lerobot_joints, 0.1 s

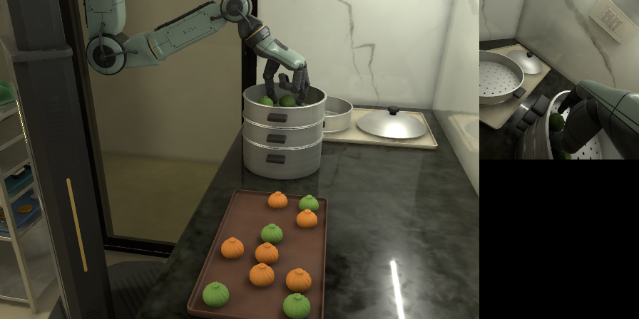R joints 35 -9 125 -6 -78 9, 429 -245 973, 2 -2 -100, 71 -70 2, 28, tips 19 23 148, 19 89 150, 8 53 84, -13 49 75. Torso joints 779. Base. Camera -247 -1131 1336, 46 77 -44, 86 -52 0
{"j1.pos": 34.6, "j2.pos": -9.2, "j3.pos": 124.8, "j4.pos": -6.4, "j5.pos": -77.7, "j6.pos": 9.1, "grip.pos": 25, "thumb_x.pos": 19.4, "thumb_y.pos": 23.5, "thumb_z.pos": 148.3, "index_x.pos": 19.5, "index_y.pos": 89.4, "index_z.pos": 149.9, "middle_x.pos": 8.2, "middle_y.pos": 52.8, "middle_z.pos": 83.7, "ring_x.pos": -13.4, "ring_y.pos": 49.0, "ring_z.pos": 74.8, "t1.pos": 779.4, "forward.pos": 0.0, "left.pos": 0.0, "turn_left.pos": 0.0}

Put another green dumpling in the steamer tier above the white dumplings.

{"j1.pos": 34.6, "j2.pos": -9.2, "j3.pos": 124.8, "j4.pos": -6.5, "j5.pos": -77.7, "j6.pos": 9.1, "grip.pos": 25, "thumb_x.pos": 19.8, "thumb_y.pos": 23.5, "thumb_z.pos": 148.2, "index_x.pos": 19.4, "index_y.pos": 89.0, "index_z.pos": 149.9, "middle_x.pos": 8.2, "middle_y.pos": 52.7, "middle_z.pos": 88.6, "ring_x.pos": -13.5, "ring_y.pos": 48.3, "ring_z.pos": 78.6, "t1.pos": 779.5, "forward.pos": 0.0, "left.pos": 0.0, "turn_left.pos": 0.0}
